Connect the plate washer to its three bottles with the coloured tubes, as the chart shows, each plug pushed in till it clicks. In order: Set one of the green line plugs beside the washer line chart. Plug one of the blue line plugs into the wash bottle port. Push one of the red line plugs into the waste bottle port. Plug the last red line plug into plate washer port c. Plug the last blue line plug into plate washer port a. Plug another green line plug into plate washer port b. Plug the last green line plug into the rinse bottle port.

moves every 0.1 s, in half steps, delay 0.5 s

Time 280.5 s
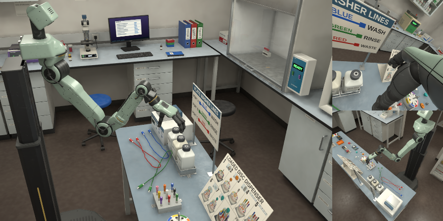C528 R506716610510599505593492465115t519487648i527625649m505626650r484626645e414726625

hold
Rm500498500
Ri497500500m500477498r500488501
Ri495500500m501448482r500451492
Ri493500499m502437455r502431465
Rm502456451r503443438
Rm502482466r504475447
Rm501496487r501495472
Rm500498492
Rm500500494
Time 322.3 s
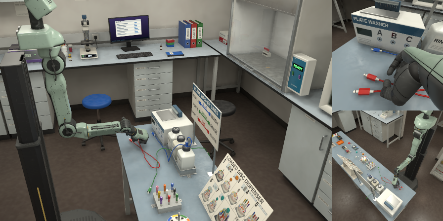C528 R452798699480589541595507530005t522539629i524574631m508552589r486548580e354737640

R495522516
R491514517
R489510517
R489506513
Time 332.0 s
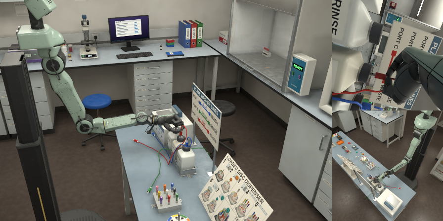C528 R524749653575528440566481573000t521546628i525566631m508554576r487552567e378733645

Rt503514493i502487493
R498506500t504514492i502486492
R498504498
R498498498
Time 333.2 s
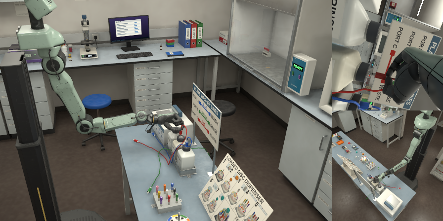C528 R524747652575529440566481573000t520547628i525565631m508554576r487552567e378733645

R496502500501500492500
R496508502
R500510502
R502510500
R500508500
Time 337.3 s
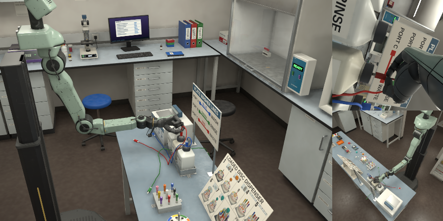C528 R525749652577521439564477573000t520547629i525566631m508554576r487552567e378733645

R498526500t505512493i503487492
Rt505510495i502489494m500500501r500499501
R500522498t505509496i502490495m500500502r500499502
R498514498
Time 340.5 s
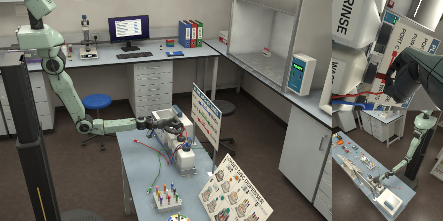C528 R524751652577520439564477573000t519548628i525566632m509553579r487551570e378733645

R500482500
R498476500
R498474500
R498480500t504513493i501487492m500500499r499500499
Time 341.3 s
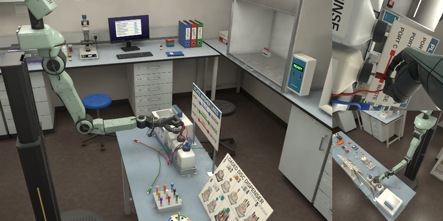C528 R525748652577520439564478573000t520548628i527565631m509554577r487552568e378733645

Rm500499504r501499503
hold
Rt502505498m499500502r500499502
R500500500498500498500
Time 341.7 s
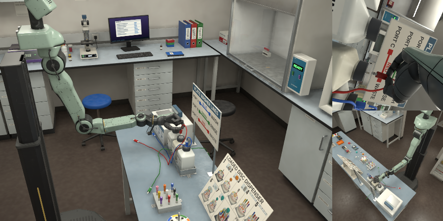C528 R525745652577520439564478573000t519547628i525566632m509554576r486552568e377733645

R498502502492500495500
R496504502484500493500
R498506502482500493500
R498506502482500493500
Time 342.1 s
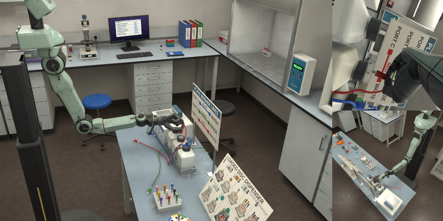C528 R525745652577520439564478573000t521546629i525565631m509553580r487550571e377733645

R498504502486500493500
hold
hold
hold
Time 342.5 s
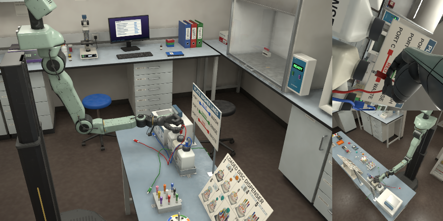C528 R524745652577514438563480575000t521546629i525565631m508553581r487549572e377733645

R500502500496500500500
R502506500494500500500
R502510500496500500500
R500510500
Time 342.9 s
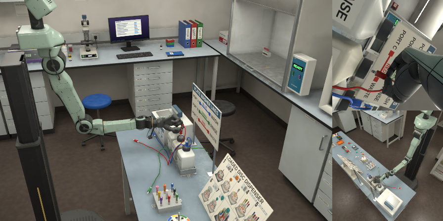C528 R524746653578505437563484576000t521546629i525565631m508553581r487549572e377734645

R500510500
R500510500
R500508500
R500506500
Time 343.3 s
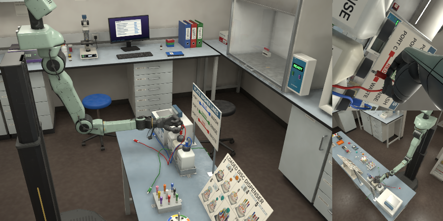C528 R524746653578504437563486577000t521546629i525565631m508553581r487549572e377733645

hold
Rm500500501r500500501
Rm500500502
Rr500500501
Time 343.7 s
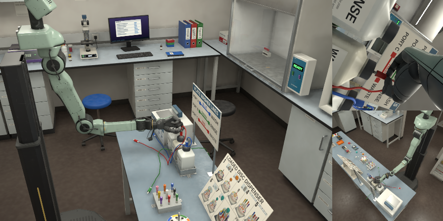C528 R524749653578503437563487577000t521546629i525565631m508553581r487549572e378733645

Rm500500502r500500501
R498508500r500500502
R498512500
R500514500m500500501
R500516500
R500512500
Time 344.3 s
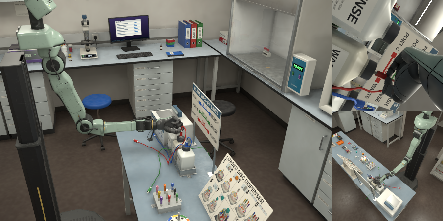C528 R524749653578503437563486577000t521546629i525566631m508553582r487549573e378733645

hold
hold
R500506500t503504498i501495497
R500502500t502499499i500501498m500500502r500499502
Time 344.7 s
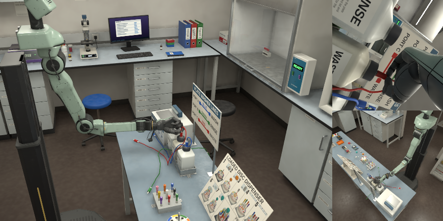C528 R524750653578503437563486577000t520546629i525566632m508553584r487549575e378733645

R500500500t502493500i499507499m500500503r500499504
R500500500t502492500i499508499r500499504
R500498498502500504500t501492501i499507501m500500503r500500503
R500498498503500508500t501495500
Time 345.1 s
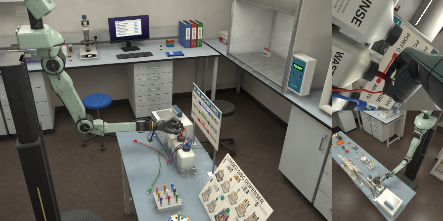C528 R524750653578503437563486577000t520547629i525566632m508553584r487549575e378733645

R500498498503502510500i500501500m500500502
R502498498503502510500t501500500
R502498500505500510500t500501500m500500501
R502498498505500510500
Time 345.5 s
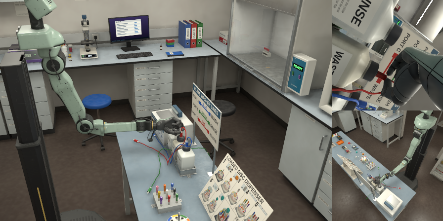C528 R524750653578504437563487577004t521540628i524573630m508553587r487548579e378733645

R502498498505500512500
R502498498505502512500
R500498500505502512500
R502500500505500514500
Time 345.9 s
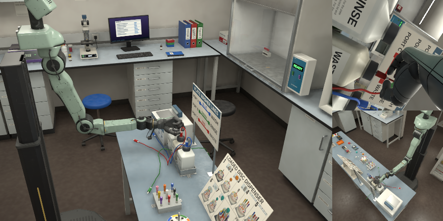C528 R524750652577510437564489576008t522537629i524575631m508552589r487548580e378733645

R502498498507500519500
R502498498508502523500
R504498498510502525500
R504500498511500521500
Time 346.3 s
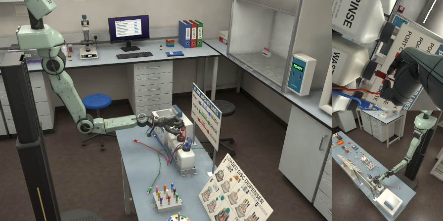C528 R525750652575519437565492575007t522538629i524575630m508552590r487548580e379733645

R502500500507500513500
hold
hold
hold
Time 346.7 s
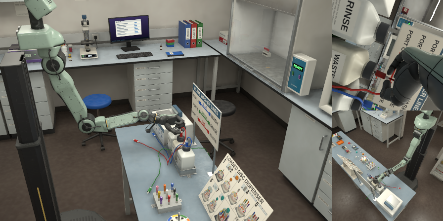C528 R525751652571532438567497574007t522538629i524575630m508552590r487548580e381732646

Rt500502500i500497500
Rt500504500i500495500
hold
Rt500503500i501495500
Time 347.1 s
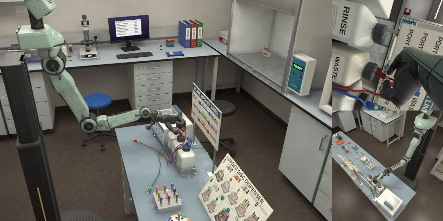C528 R525751652567543439567500574007t522538629i524575630m508552590r487548580e384731646

Rt500503500i501495500
Rt500503500i501495500
Rt500499500i499500500
Rt501505497i501494497m500500499r500500499
R500500500t501508496i502491495m500500496r500500496
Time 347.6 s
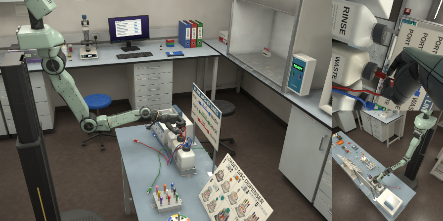C528 R525751652567542439567500574001t522541629i524570631m508552590r487548580e384731646

Rt500507497i501493497
Rt500507497m500500496r500500496
Rt500508496i501492496m500500497r500501497
Rt501509496m500500496r500501497
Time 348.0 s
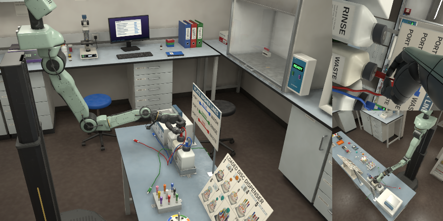C528 R525751652567542439567500574000t522542629i524567631m508552590r487548580e384731646

Rm500500496r500501497
Rm500500496r500501497
R500502500m500500496r500501497
R500508500r500501497
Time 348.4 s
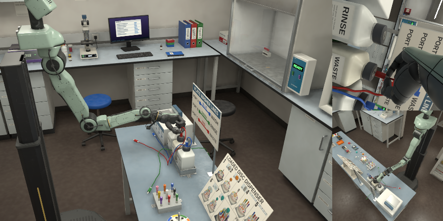C528 R525751652567542439567500574000t522543629i525566631m508552585r487549575e384731646

R500516500i502491495m500501497r500501497
R498522500t501511494i502489494
R498528500t502513494i502487493
R498528498t503513493
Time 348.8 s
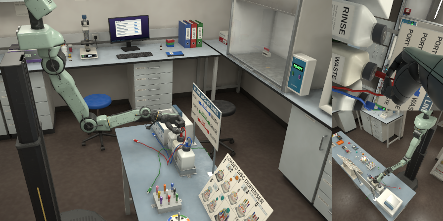C528 R525751652567542439567500574000t522543629i525566631m508553580r487550571e384731646

R498528496t503514493i503486492
R498528496m500500501
R498524496498500504500t503515492i503485491r500500501
R498514498
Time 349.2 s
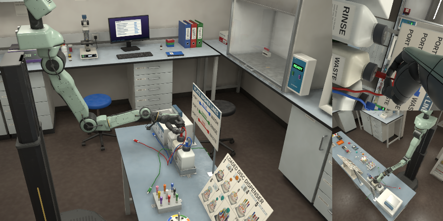C528 R525752652568542439567499574000t521544629i525566631m508554576r487551568e384731646

R498506498t504516492i504484491
R498502496
Rt504517490i504483490r500500499
R498502498
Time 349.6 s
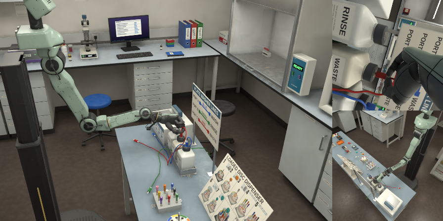C528 R525752652568542440567499574000t521544629i525566631m508554577r487551568e384731646

hold
Rt503518489i504482489m500500499
hold
R500506500
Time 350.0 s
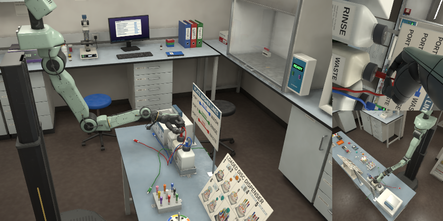C528 R525752652567542439567500574000t521544629i525566631m508554577r487551569e384731646

R498512500
R498520498
R498526498
R498532498
R498534498
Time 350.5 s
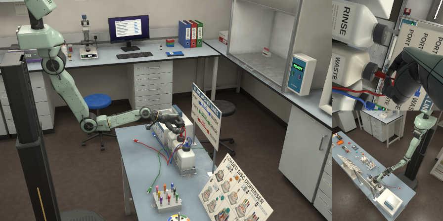C528 R525751652567542439567500574000t522544629i525566631m508554576r487551568e384731646

R498536498
hold
hold
hold
